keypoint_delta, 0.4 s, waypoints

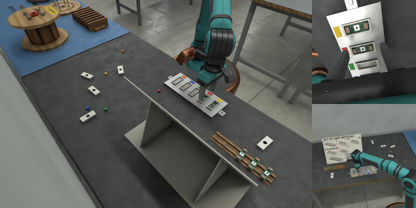R 200 571 584, 0 100 0, -75 0 -66, 62. Base. Camera 636, -1 74 67, 100 1 0

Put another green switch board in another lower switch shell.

R552487338501500500502501499
